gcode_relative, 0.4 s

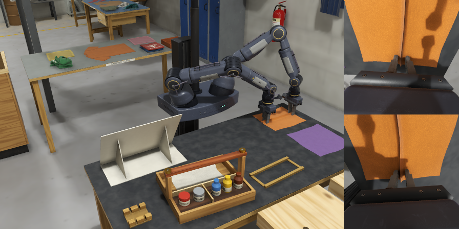R 332 284 14, 0 1 -100, 100 -8 0, 19. L 348 492 14, 0 0 -100, -100 8 0, 20. Base. Camera 1599 -1103 1060, -76 43 -48, 51 86 -4

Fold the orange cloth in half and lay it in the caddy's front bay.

T1 G91 G1 X-0.1 Y-0.1 Z-1.0 A0.1 B-0.1 C0.0 S13.9
T2 G91 G1 X-0.3 Y0.0 Z0.0 A0.0 B0.0 C0.0 S14.1
